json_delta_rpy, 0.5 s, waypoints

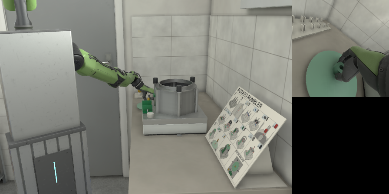R 347 -766 791, -5 -9 -99, -45 -88 10, 31, tips 15 23 124, 24 69 125, 6 69 125, -10 40 61. Base. Camera -1066 170 1360, 81 -51 -30, -54 -84 -2

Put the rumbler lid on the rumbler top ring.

{"arm": {"position": {"x": -0.4, "y": 0.5, "z": 19.4}, "rotation": {"roll": 0.1, "pitch": 0.1, "yaw": -2.6}, "grip": 0.17, "thumb": {"thumb_x": 3.0, "thumb_y": 27.3, "thumb_z": -8.2}, "index": {"index_x": -1.9, "index_y": -14.8, "index_z": -4.0}, "middle": {"middle_x": -0.2, "middle_y": -14.3, "middle_z": -5.1}, "ring": {"ring_x": 0.0, "ring_y": 1.0, "ring_z": -3.6}}}
